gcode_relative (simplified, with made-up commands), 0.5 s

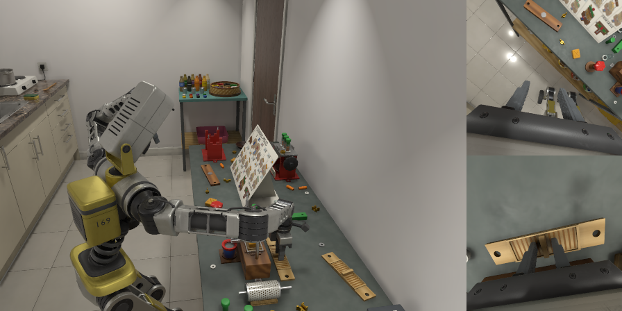R 472 -363 22, 0 0 -100, -51 -86 0, 29. L 295 271 333, 30 0 -96, 0 -100 0, 57. Base. Camera -307 -1011 911, 58 69 -43, 77 -63 2

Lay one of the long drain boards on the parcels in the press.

T1 G91 G1 X0.0 Y0.0 Z0.0 A0.0 B0.0 C0.0 S17.5
